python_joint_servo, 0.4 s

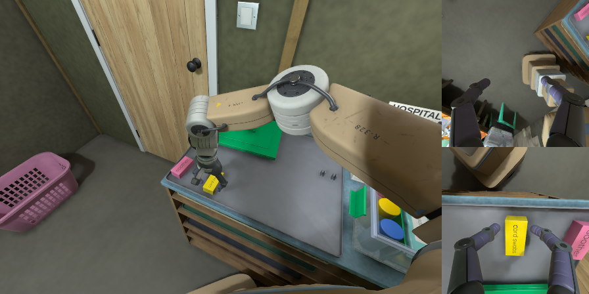R joints 91 -3 -118 62 -65 12 112, 442 -95 46, 0 -1 -100, 70 72 0, 53, tips 0 -35 146, 0 35 146. L joints 154 32 -138 95 -82 49 -136, 368 351 384, 0 0 -100, 0 -100 0, 91, tips 0 54 146, 0 -53 147. Torso joints 529. Base. Head -18 46. Camera 97 -23 600, 66 -22 -72, -31 -95 0
right.servo_j([1.581, -0.060, -2.063, 1.074, -1.131, 0.216, 1.956])
right.gripper.move(0.053)
right.move_thumb(0.000, -0.035, 0.146)
right.move_index(0.000, 0.035, 0.146)
left.servo_j([2.693, 0.554, -2.416, 1.659, -1.433, 0.854, -2.381])
left.gripper.move(0.091)
left.move_thumb(0.000, 0.054, 0.146)
left.move_index(0.000, -0.053, 0.147)
torso.move(0.529)
base.move(0.000, 0.000, 0.000)
head.move(-0.314, 0.801)

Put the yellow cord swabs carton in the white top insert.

right.servo_j([1.559, -0.066, -2.071, 1.056, -1.116, 0.206, 1.947])
right.gripper.move(0.054)
right.move_index(0.000, 0.035, 0.147)
left.gripper.move(0.092)
left.move_thumb(0.000, 0.055, 0.146)
left.move_index(0.000, -0.054, 0.147)
